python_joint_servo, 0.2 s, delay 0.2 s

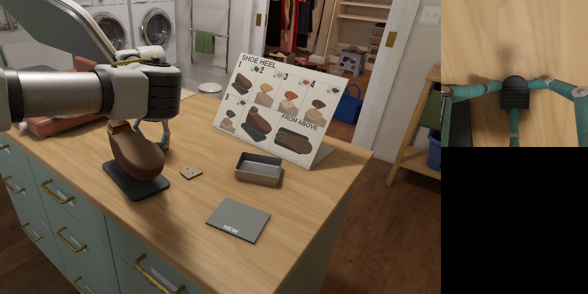R joints 80 17 -91 81 80 -84 106, 637 -4 12, 0 0 -100, 75 -66 0, 46, tips 0 -28 199, 26 15 199, -25 15 199. Torso joints 426. Base. Camera 44 -702 543, 69 51 -51, 61 -79 4
arm.servo_j([1.395, 0.289, -1.593, 1.415, 1.397, -1.469, 1.856])
arm.gripper.move(0.046)
arm.move_thumb(0.000, -0.028, 0.199)
arm.move_index(0.026, 0.015, 0.199)
arm.move_middle(-0.025, 0.015, 0.199)
torso.move(0.426)
base.move(0.000, 0.000, 0.000)

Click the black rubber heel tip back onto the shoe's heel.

arm.servo_j([1.411, 0.295, -1.579, 1.429, 1.412, -1.493, 1.859])
arm.gripper.move(0.031)
arm.move_thumb(0.000, -0.013, 0.195)
arm.move_index(0.004, 0.003, 0.193)
arm.move_middle(-0.005, 0.004, 0.193)
